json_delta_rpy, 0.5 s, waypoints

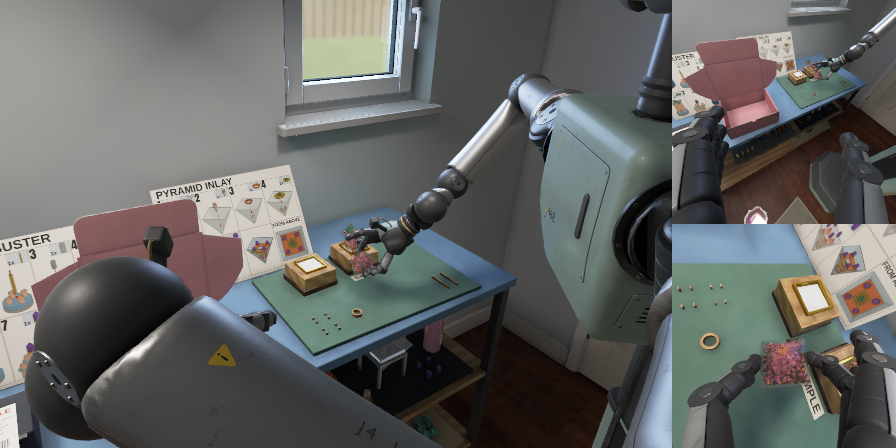R 437 -449 104, 67 -2 -74, 37 -86 36, 48, tips 0 -34 145, 23 80 144, 0 32 146, -23 84 143. L 580 235 418, 13 -86 -49, -99 -15 -1, 126, tips 0 76 145, 23 -74 147, 0 -74 147, -23 -74 147. Base. Camera 378 642 750, 11 -89 -44, -99 -13 2

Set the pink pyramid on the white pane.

{"right": {"position": {"x": 112.2, "y": -16.2, "z": 9.0}, "rotation": {"roll": 13.6, "pitch": 1.0, "yaw": 16.8}, "grip": 0.27, "thumb": {"thumb_x": 0.0, "thumb_y": 17.8, "thumb_z": -4.7}, "index": {"index_x": 0.0, "index_y": -1.5, "index_z": 0.3}, "middle": {"middle_x": 0.0, "middle_y": -27.3, "middle_z": -8.4}, "ring": {"ring_x": 0.0, "ring_y": 4.0, "ring_z": -3.8}}, "left": {"position": {"x": 0.4, "y": 0.3, "z": -0.3}}, "base": {"forward": -0.1, "left": 0.2, "turn_left": 0.0}}
